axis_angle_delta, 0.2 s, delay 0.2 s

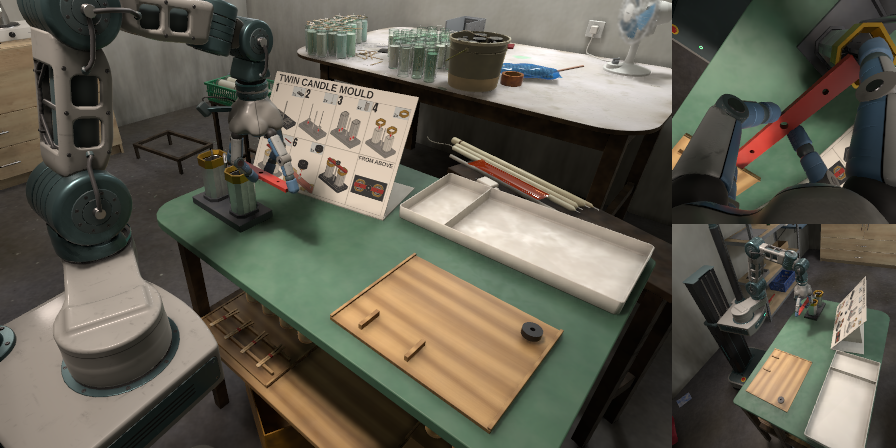R 475 112 172, 0 -1 -100, 99 -15 0, 18, tips 0 -18 157, 102 0 154, 0 19 158, -102 0 153. Base. Camera -123 -501 602, 68 48 -55, 58 -82 0

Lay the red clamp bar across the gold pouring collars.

position: 2.8 10.0 2.3; rotation: 0.59 -0.31 0.75 0.7; gripper: 0.3; thumb: 0.0 0.5 -0.2; index: 0.0 0.0 0.0; middle: 0.0 -0.8 -0.3; ring: 0.0 0.0 0.0
base: 0.0 0.0 0.0
